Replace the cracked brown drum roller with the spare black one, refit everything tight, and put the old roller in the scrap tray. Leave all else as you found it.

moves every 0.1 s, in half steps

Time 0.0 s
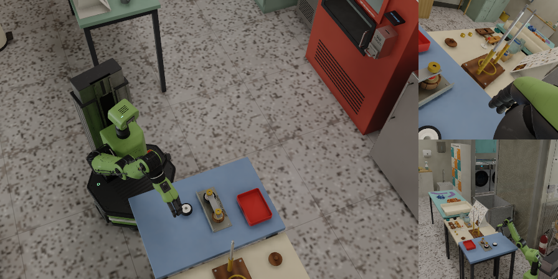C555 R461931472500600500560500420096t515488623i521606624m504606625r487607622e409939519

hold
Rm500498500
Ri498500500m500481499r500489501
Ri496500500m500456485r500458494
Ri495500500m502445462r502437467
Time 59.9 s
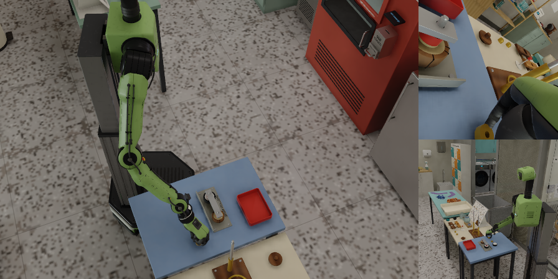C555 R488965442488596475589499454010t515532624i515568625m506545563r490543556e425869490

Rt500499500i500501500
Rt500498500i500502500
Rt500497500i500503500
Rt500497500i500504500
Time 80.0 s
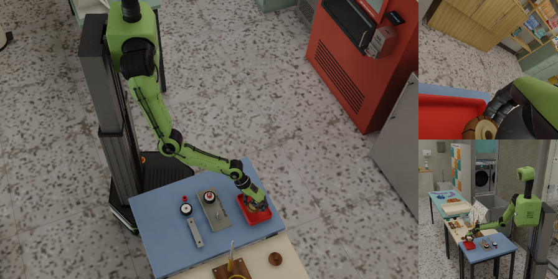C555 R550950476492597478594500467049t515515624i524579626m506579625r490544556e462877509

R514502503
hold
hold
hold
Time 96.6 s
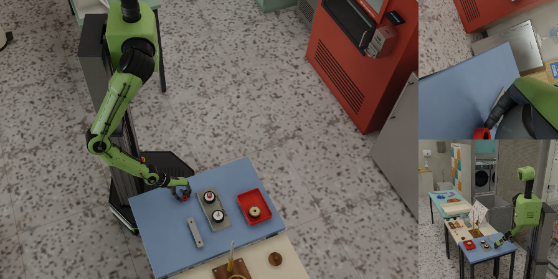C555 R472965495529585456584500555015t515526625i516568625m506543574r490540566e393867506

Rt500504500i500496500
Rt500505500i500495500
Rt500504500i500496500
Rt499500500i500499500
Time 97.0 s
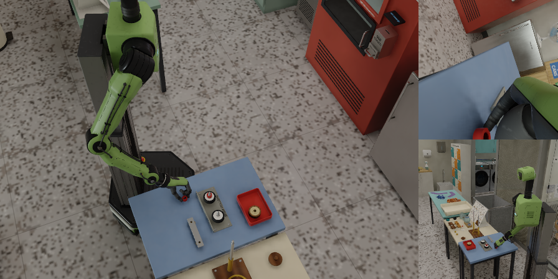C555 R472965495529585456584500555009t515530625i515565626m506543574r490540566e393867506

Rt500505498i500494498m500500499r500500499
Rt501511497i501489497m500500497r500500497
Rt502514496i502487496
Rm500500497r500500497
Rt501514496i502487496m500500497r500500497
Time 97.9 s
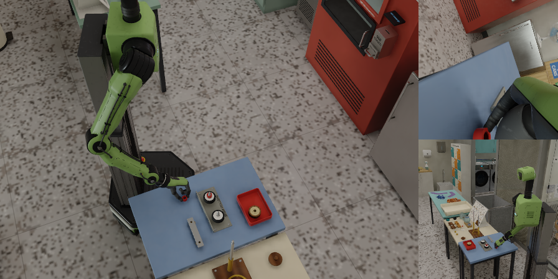C555 R472965495529585456584500555007t515531624i515563625m506544568r490540560e393866505

R514452491502498502500m500500497r500501498
R541444474
R564446459498504502500m500500497r500501498
R583450449496508501500
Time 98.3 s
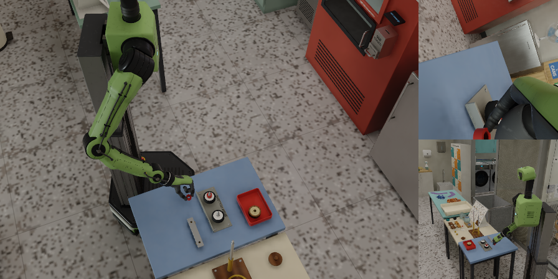C555 R480954490528585456584501555007t515531624i515563625m507544564r490541557e395861496

R590456446494512499500
R592460445492514498500m500501499r500502499
R590462444493518496500
R588464444495522495500
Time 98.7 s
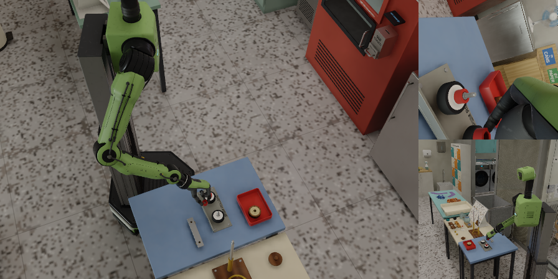C555 R495946480525583451588502548007t515531624i515563625m507544563r490543556e406861488

R578476452497522495500
R554504469497518497500
R528522486498510498500
R511518494500504498500
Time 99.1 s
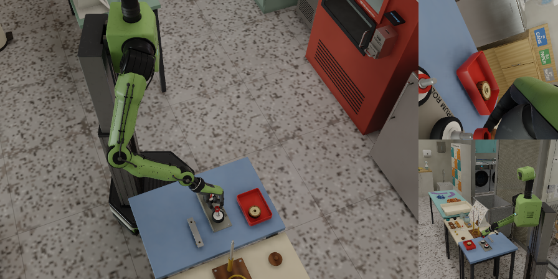C555 R509945471519582446594501534008t515531624i515563625m507545563r490543555e414866490

hold
hold
R502504500505512503500
R504506501509522504500
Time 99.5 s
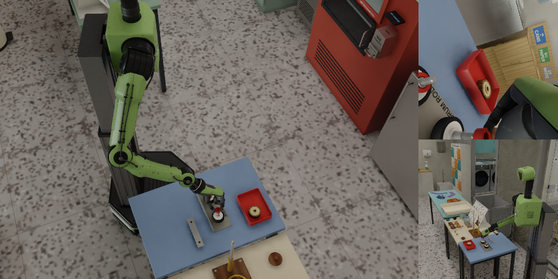C555 R509946470517583446595500531008t515531624i515563625m507545563r490543555e416867491

R506510501510522502500
R504512501508514502500
R502516500504508501500
R500518500
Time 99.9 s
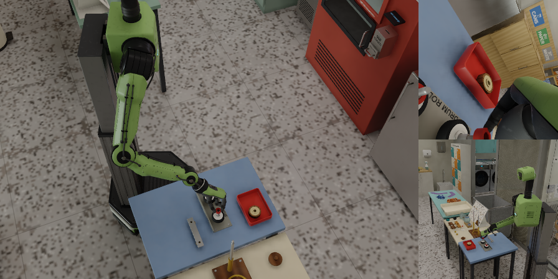C555 R510948471510586450598500520008t515531624i515563625m507545563r490543555e418870493

R500524500
R500528500500498500500
R500530500
R500526500
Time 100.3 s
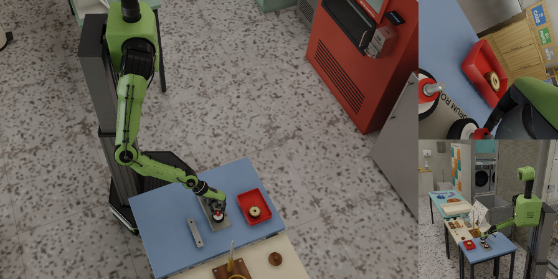C555 R510953471510586450598500520008t515531624i515563625m507545563r490543555e420873496

R500516500
hold
hold
Rt501510497i501490497
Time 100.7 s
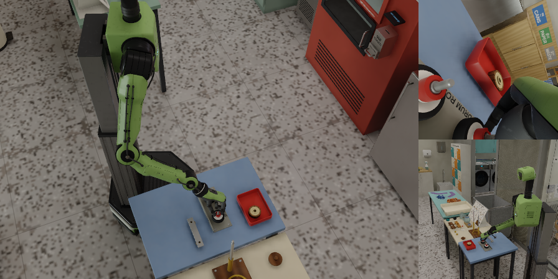C555 R510956471510586450598500521008t515531624i515563625m507545563r490543555e421874497

Rt500503499i500496499
Rt500499500i500501500
Rt500498500i500502500
Rt500497500i500503500
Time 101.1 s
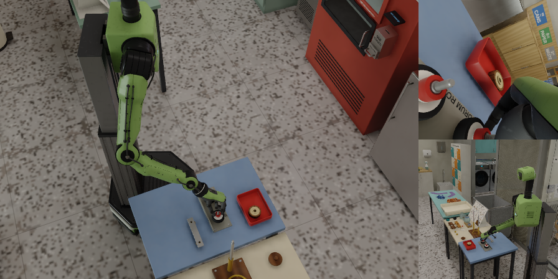C555 R510956471510586450598501521011t515529624i515565625m507545563r490543555e421874497

Rt500496500i500504500
Rt500495500i500504500m500499505r500498504
Rm500499506r500497506
Rm500501507r500498507
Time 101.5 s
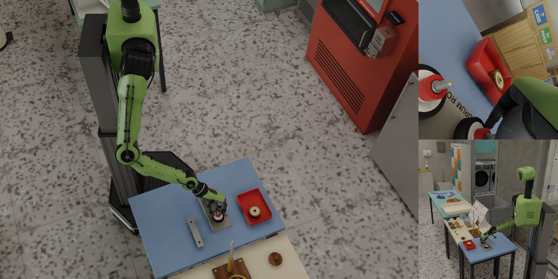C555 R510956471510586450598501521017t515524624i515570625m507544568r490541560e421874497

Rm500500506r500499506
R500496500t500496500i500504500m500500505r500500504
R500480500498498500500t500494500i500505500r500500503
R498462498498496500500
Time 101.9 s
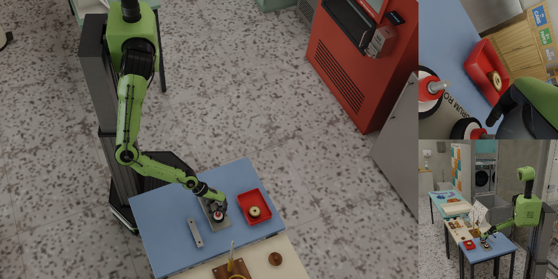C555 R510954470510586450598501521022t515521624i515573625m507544573r490540565e420873497

R488446491496494499500m500500501
R471440481498490500500
R448460466500486498500
R431490452504484501500
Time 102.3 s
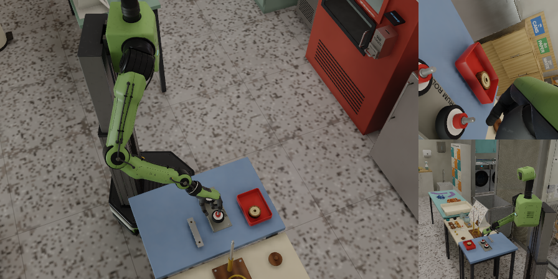C555 R502944465515585450596500529026t514518624i515575625m507544574r490541566e413862486

R423508442506486501500
R425516442505490503500
R435534451504494501500
R447550462498496498500
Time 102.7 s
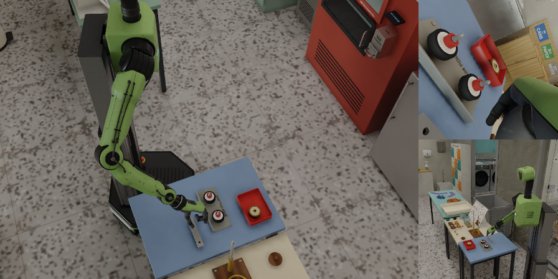C555 R489948455518587454594500535026t514518624i515575625m507544574r490541566e409853479

R468552479495498497500
R485542493492500498500
R498524500
hold
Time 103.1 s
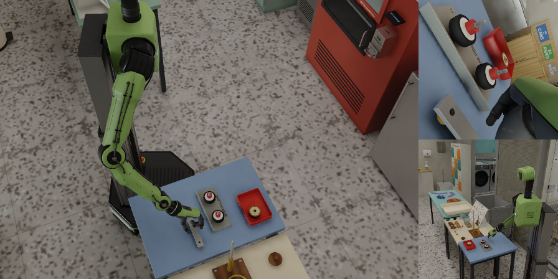C555 R485956452519585451593500536026t514518624i515575625m507544574r490541566e410860485

hold
hold
R500514502498500500500
R499528504496500499500t501505500i500496500
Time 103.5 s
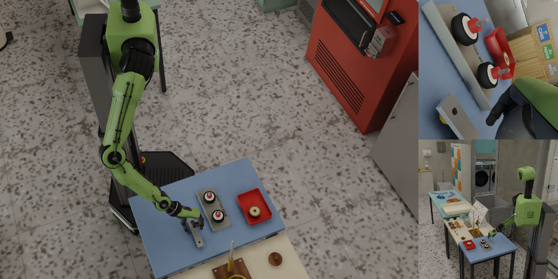C555 R485958453519584450593500536026t515518624i515575625m507544574r490541566e410861486

R499532504494500499500
R500528502t500505500i500496500
R500518500t500505499i500495499
Rt500501500i500498500
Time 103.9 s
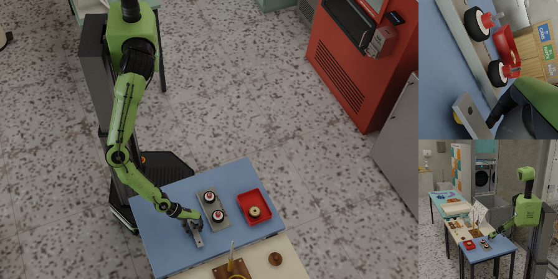C555 R485963453520583448593500536017t515525624i515569625m507544574r490541566e413866490

R500502500500500500500t501506499i501493499m500500499r500500499
Rt500500501i500499501m499500500r500499500
Rt500502501i500497501
Rt500498500i500501500m500500501r500500501
Rt501509498i501490497m500500499r500501499
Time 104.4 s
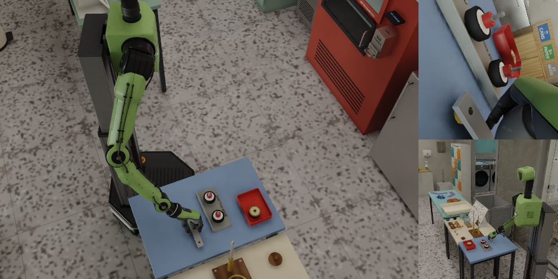C555 R485963453520583448593500536014t515526625i516567626m506544574r490540566e413866490

Rt501518495i502482494m500500497r500500497
Rt502522493i503479493r500500497
R500498500m500500497r500500497
Rm500500497r500500497
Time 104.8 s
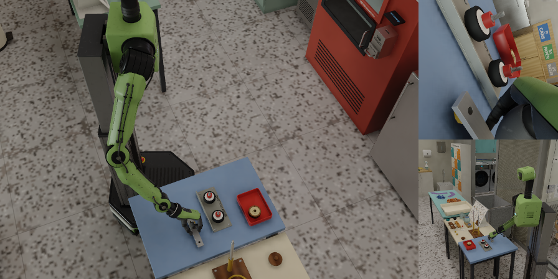C555 R485963453520583448593500536010t516529624i516564625m506544571r490540563e413866490

Rt501520494m500500497r500500497
Ri502480493m500500497r500500497
hold
R500496500t502520494m500500497r500501497
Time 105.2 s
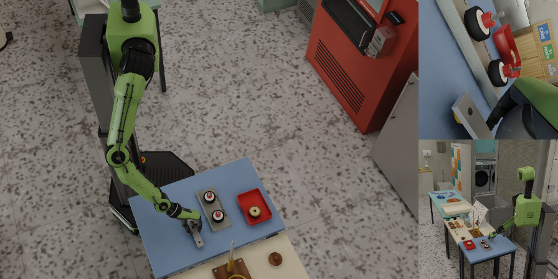C555 R485963453520583448593500536010t515529624i515564625m506544567r490540559e413866490

R500482500502500500500
R503464503504498501500m500500497
R514450520505496503500m500501498r500501499
R527446543503494503500
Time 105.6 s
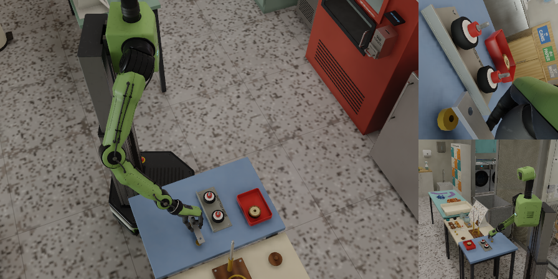C555 R487955455520585450593500537010t515529624i515564625m506544563r490542557e410861486

R541450562502494500500
R547458572r499501499
R551464577
R551466577502504498500
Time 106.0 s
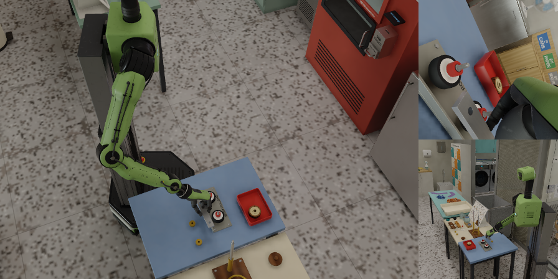C555 R497947470521585451592500539010t515529624i515564625m506545563r489543556e408859485

R549470572504506499500
R544478567505508497500
R531502546
R515520524502504498500
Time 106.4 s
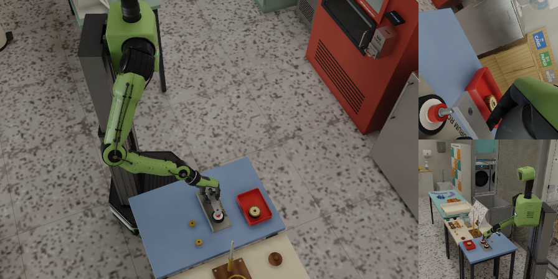C555 R504944481520586452594498535010t515529624i515564625m506545563r489543556e409866492

R503520507
hold
R500500500
hold
hold
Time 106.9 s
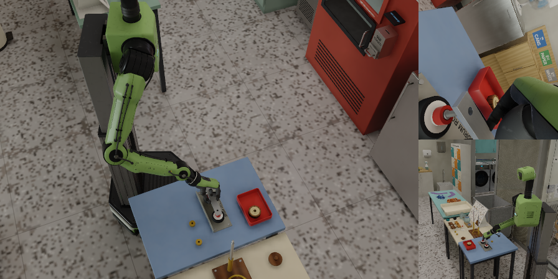C555 R505947482519586453594498534010t515529624i515564625m506545563r489543556e410868494

R502506500498498502500
R504514501495498503500
R502518502495498503500
R500514502
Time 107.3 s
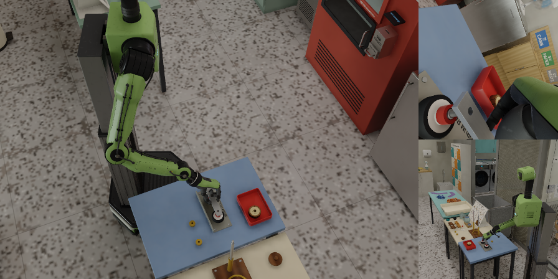C555 R505949482519585451594499535010t515529624i515564625m506545563r489543556e411870497

R500508500
hold
hold
hold
R500506502
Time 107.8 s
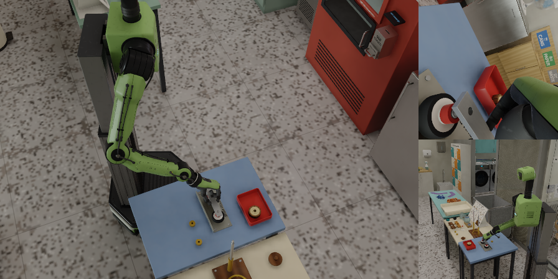C555 R505950482519585451594500535010t515529624i515564625m506545563r489543556e412871497

R500512502
R500514500
R500514500t501515496i502485496
Rt501505499i501495499
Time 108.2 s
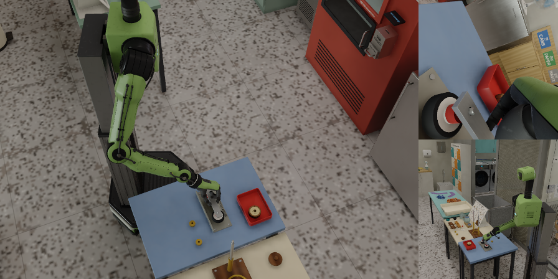C555 R505953482519585451594500535011t515529624i515564625m506545563r489543556e412872499

Rt500499500i500501500
Rt500498500i500502500
Rt500497500i500503500
R500500500t500496500i500503500
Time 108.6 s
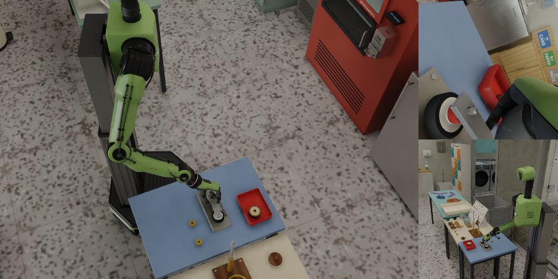C555 R505953482519585451594500535015t515526624i515567625m506545563r489543556e413872499

hold
Rt500497500i500502500m500499505r500498504
Rm500498507r500499505
Ri500501500m500499507r500500506
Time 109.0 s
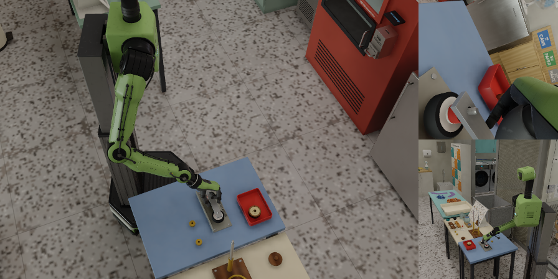C555 R505954482519585450594500535019t515523624i515570625m506544566r489542558e413872499

R500496500t500496500i500504500m500500503r501499506
R500480500504504501500t500496500i500505500m500500502
R499464494506510501500m500500502r501499503
R490458469508514502500t500498500m500500503
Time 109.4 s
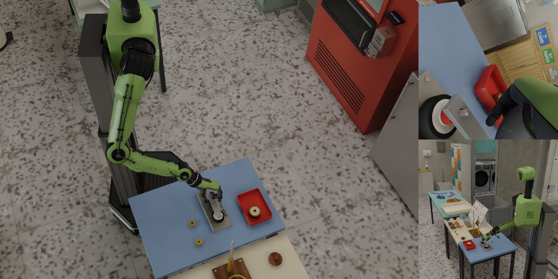C555 R505950482517586452595500532025t515519624i515575625m506543572r490540565e412870497

R480462444507518504500r500500501
R470478422505518503500
R467492411505520503500
R464500406506522501500
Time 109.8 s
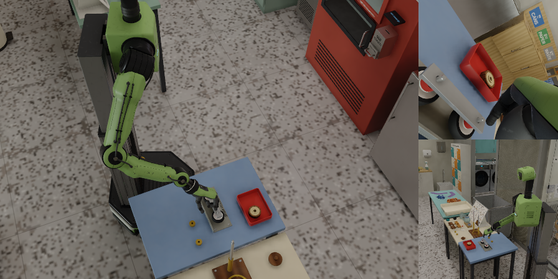C555 R499945467509588454598500519026t515518624i515575625m506543574r490540566e411860485

R466500406506522501500m500500501
R467506409506526499500
R468514413506528499500
R475534429504530499500
